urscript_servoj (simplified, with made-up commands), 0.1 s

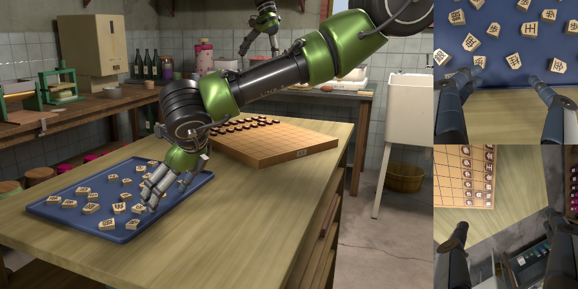R joints -1 55 31 5 -111 7, 745 -198 250, 26 0 -96, 96 -11 26, 126, tips 0 -75 146, 12 74 147, -12 74 147. L joints 38 20 49 46 -78 30, 562 453 26, 47 7 -88, 5 -100 -5, 79, tips 0 49 146, 12 -48 147, -12 -48 147. Torso joints 805. Base. Camera 81 911 349, 58 -75 -31, -79 -61 -1
right: servoj([-0.0194, 0.9676, 0.5403, 0.0870, -1.9291, 0.1306])
right: rq_move(0)
right: set_thumb([0.000, -0.075, 0.146])
right: set_index([0.012, 0.074, 0.147])
right: set_middle([-0.012, 0.074, 0.147])
left: servoj([0.6581, 0.3427, 0.8604, 0.8051, -1.3577, 0.5227])
left: rq_move(94)
left: set_thumb([0.000, 0.049, 0.146])
left: set_index([0.012, -0.048, 0.147])
left: set_middle([-0.012, -0.048, 0.147])
set_torso([0.805])
set_base([0.000, 0.000, 0.0000])

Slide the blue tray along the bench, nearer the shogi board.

right: servoj([-0.0194, 0.9658, 0.5441, 0.0870, -1.9312, 0.1308])
left: servoj([0.6686, 0.2826, 0.9492, 0.7975, -1.3842, 0.5376])
left: rq_move(93)
set_base([0.000, 0.000, -0.0003])
